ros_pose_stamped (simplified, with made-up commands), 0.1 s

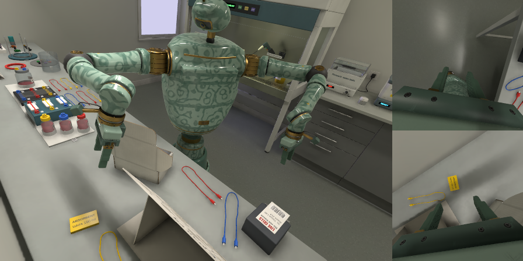R 465 -463 260, 6 -31 -95, -98 -21 0, 73. L 464 295 133, 12 6 -99, 38 -93 -1, 43. Base. Camera 994 -385 705, -77 32 -55, 30 95 13
right_pose: {position: {x: 0.4649, y: -0.4630, z: 0.2603}, orientation: {x: 0.767, y: -0.622, z: 0.123, w: 0.100}}
right_gripper: {position: 0.0729}
left_pose: {position: {x: 0.4637, y: 0.2949, z: 0.1329}, orientation: {x: -0.979, y: -0.192, z: -0.066, w: 0.018}}
left_gripper: {position: 0.0426}
base: {forward: 0.0000, left: 0.0000, turn_left: 0.000}

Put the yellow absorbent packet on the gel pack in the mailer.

right_pose: {position: {x: 0.4701, y: -0.4734, z: 0.2389}, orientation: {x: 0.767, y: -0.622, z: 0.123, w: 0.100}}
left_pose: {position: {x: 0.4634, y: 0.2945, z: 0.1333}, orientation: {x: -0.979, y: -0.192, z: -0.067, w: 0.017}}
base: {forward: 0.0002, left: 0.0000, turn_left: 0.001}
